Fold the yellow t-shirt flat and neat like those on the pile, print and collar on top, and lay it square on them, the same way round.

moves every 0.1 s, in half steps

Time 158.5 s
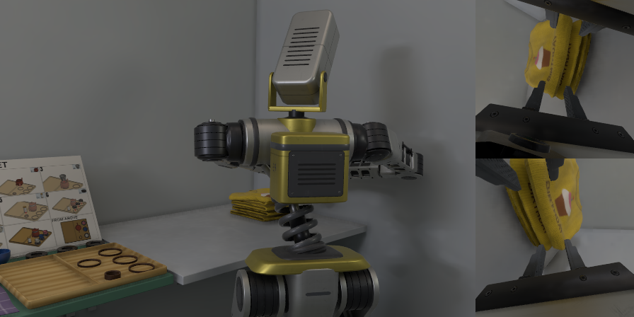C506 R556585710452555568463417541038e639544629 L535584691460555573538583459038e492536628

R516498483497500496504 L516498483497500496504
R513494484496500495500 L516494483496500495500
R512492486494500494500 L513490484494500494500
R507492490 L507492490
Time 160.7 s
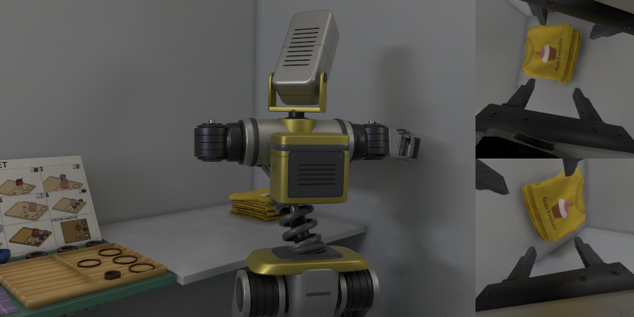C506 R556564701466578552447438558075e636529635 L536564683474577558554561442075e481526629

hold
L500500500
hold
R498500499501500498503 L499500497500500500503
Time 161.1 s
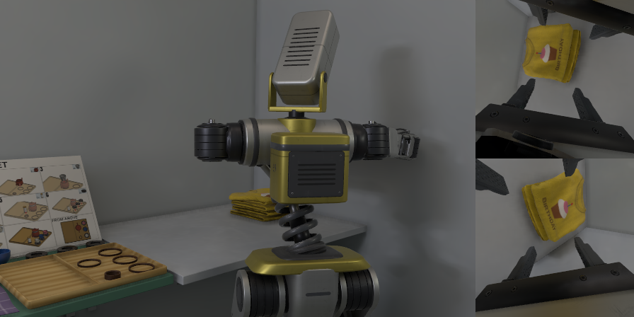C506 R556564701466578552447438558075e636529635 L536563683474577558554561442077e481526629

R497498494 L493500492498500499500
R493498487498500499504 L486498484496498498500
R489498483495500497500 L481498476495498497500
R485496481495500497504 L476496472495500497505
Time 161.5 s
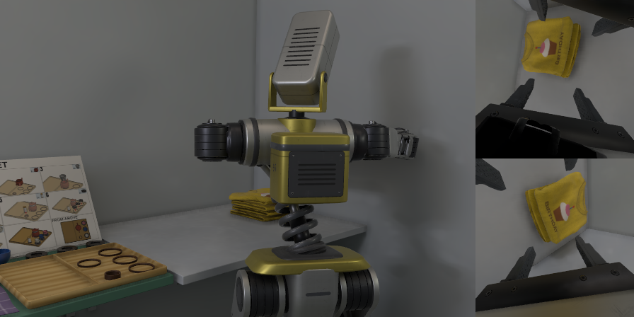C506 R554563698467580550446440559083e635528635 L533563678475579556555559441083e478526629

R484494478496500495500 L473496470495500497500
R484494475496500495503 L472494467495498497504e463488496
R482494475493498496500 L469494465493498496500e462478496
R481496472493498496504 L468494463493500496504e455470494
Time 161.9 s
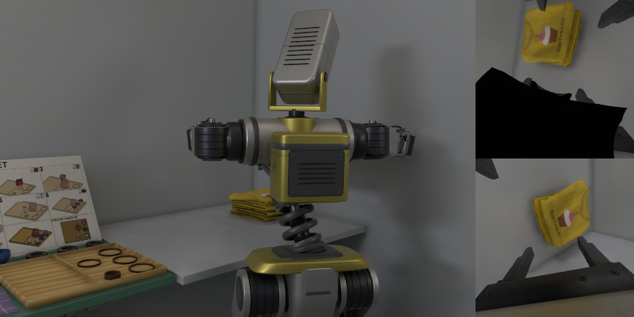C506 R551561693470583547444445561090e633527637 L526561671477582552557555439091e470524628

R479496471494500494500e494500506 L467496460493500496500e455468492
R478494468494500494504e482488513 L465494459493498496504e455468490
R477492470494500494500 L463492458491498495500e457466486
R478494468491500495504 L464494456491498495504e457466484
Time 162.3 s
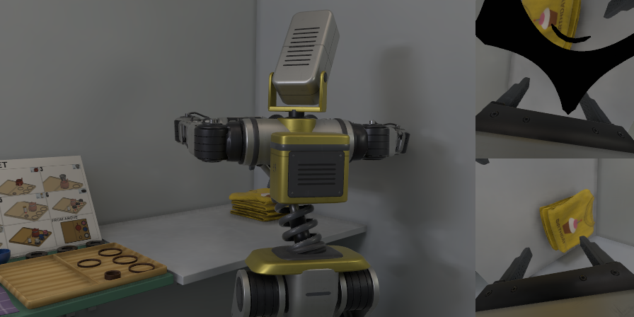C506 R546561686473586543442450564098e629525640 L519560662480586548559549436099e460517626

R478494468491500495500 L463494458491498495500e456466481
R477492470494498494504 L463494458493500496504e457470479
R479494471494498494500 L465494459493500496500e457482479
R481494472493500496503 L469494461493498496503
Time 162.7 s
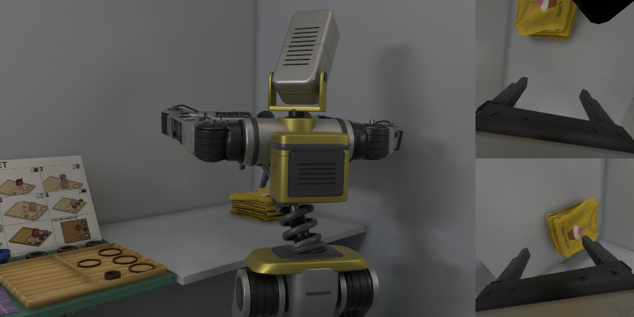C506 R541559679476589538439456566105e624523642 L511559653482588543561544434106e450511622

R483494473493500496500 L470494464493498496500
R482494475496500495503 L470496466493500496500
R483494477496500495500 L473496470493500496500
R486496479495500497500 L476496472495500497504
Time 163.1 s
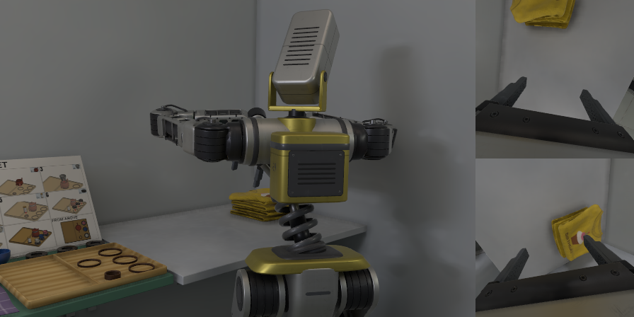C506 R538558674479591534438460568108e620521644 L505558645485591539563539433110e442511617

R489496483495500497500 L480496474496498498500
R490498485 L483496480496498498500
R493498492 L490498488
hold
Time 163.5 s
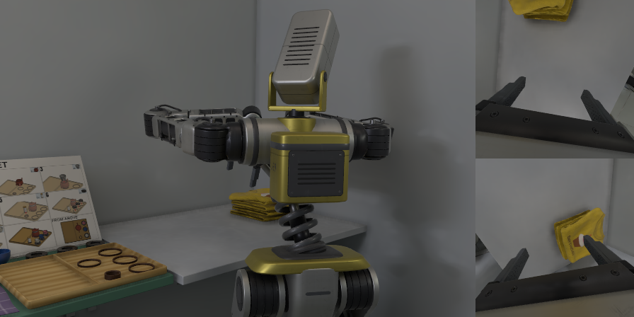C506 R536557671480592533438462568108e617520645 L502557642486592537564537432110e438512614

hold
hold
hold
hold
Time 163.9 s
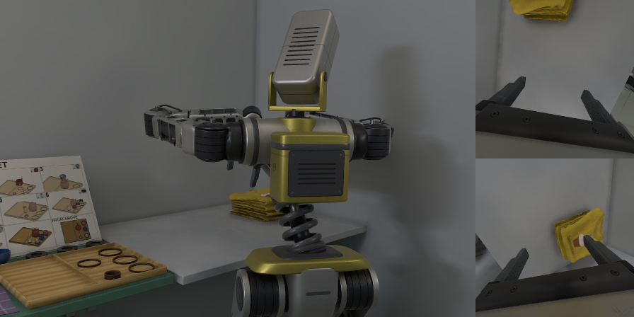C506 R536557671480592533438462568108e617520645 L502557642486592537564537432110e438512615

hold
hold
hold
hold
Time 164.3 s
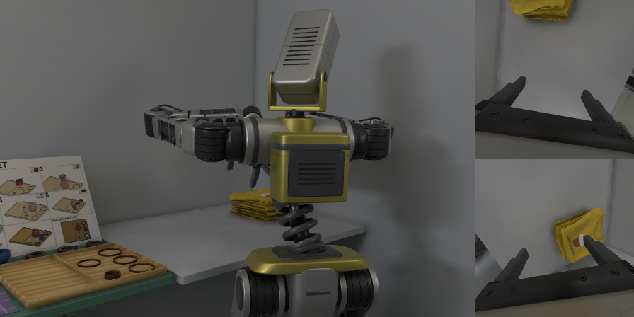C506 R536557671480592533438462568108e617520645 L502557642486592537564537432110e439512615

done
